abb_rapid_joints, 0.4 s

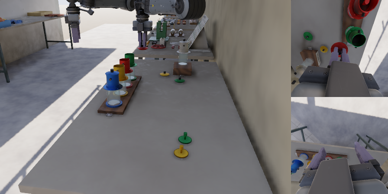R joints 19 -7 -39 82 33 -103 7, 463 6 241, 0 0 -100, 0 -100 0, 94. L joints -11 30 -68 127 8 -95 127, 120 52 206, 0 0 -100, 89 -46 0, 13. Torso joints 697. Base. Camera 331 1312 469, -16 -90 -41, -98 18 0
T_ROB_R: MoveAbsJ [18.7,-6.8,-39.5,82.0,33.1,-102.6,7.0], vmax, fine, tool0;
T_ROB_R: g_MoveTo 94.0;
T_ROB_L: MoveAbsJ [-10.5,30.3,-68.4,126.7,7.7,-94.7,126.5], vmax, fine, tool0;
T_ROB_L: g_MoveTo 12.6;
Set_torso [697.2];
Set_base [0.0,0.0,0.0];

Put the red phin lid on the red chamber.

T_ROB_R: MoveAbsJ [18.8,-6.7,-39.6,82.0,33.2,-102.7,7.1], vmax, fine, tool0;
T_ROB_L: MoveAbsJ [-10.7,30.2,-68.3,126.7,7.7,-94.7,126.4], vmax, fine, tool0;
T_ROB_L: g_MoveTo 7.7;
Set_base [-10.8,33.2,-4.3];
